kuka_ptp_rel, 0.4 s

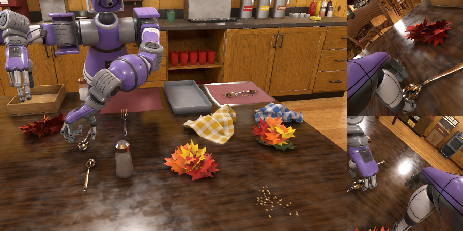R joints 131 79 -79 123 74 -77 46, 497 -297 950, 0 0 -100, 100 0 0, 96, tips 15 -12 123, 23 106 124, 6 106 125, -10 40 66. L joints 114 -6 -81 40 108 -69 -63, 575 -154 791, 0 0 -100, 21 98 0, 52, tips 15 -14 124, 23 -81 126, 6 -81 125, -10 -40 66. Torso joints 292. Base. Camera 1417 -97 1258, -86 27 -44, 30 95 0

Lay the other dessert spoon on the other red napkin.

L: PTP_REL {A1 -1.07, A2 -0.40, A3 0.03, A4 -0.93, A5 -0.47, A6 0.51, A7 -0.97}
L: GRIP(51.8)
